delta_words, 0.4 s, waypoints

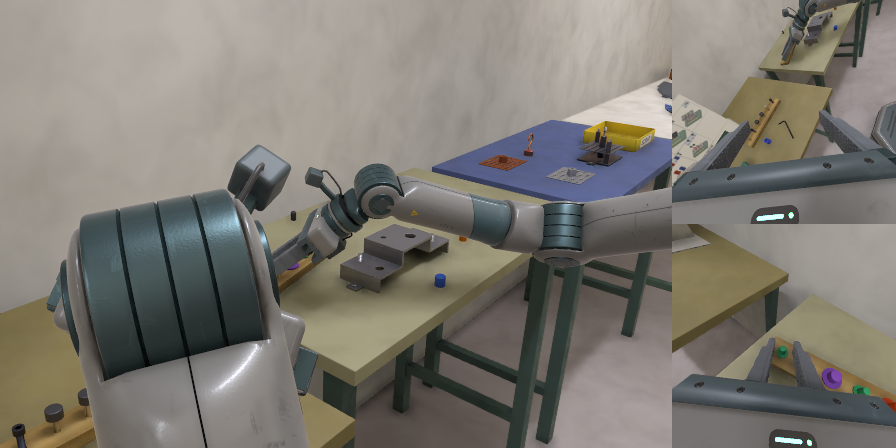R -122 503 989, -76 64 9, 12 0 99, 33. L -107 283 424, -17 62 76, 94 33 -5, 128. Base. Camera 544, 1 38 93, 100 -2 0

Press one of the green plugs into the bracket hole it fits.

R right 0 close 32 L near 1 tipaway 0 B500500500
